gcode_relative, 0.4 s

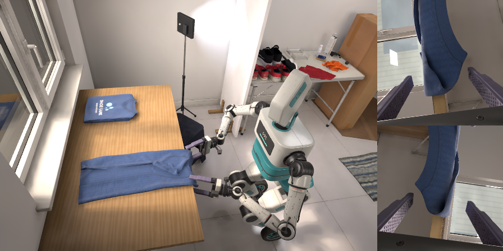R 559 -113 747, 93 37 0, 0 0 100, 109. L 575 102 740, 93 -37 -1, -1 0 -100, 113. Base. Camera 791 898 1951, -16 -72 -68, -98 18 5

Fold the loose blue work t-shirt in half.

T1 G91 G1 X-0.5 Y-0.8 Z7.8 A0.0 B0.0 C0.0 S89.9
T2 G91 G1 X-1.1 Y1.2 Z10.5 A0.2 B-0.6 C0.0 S93.3
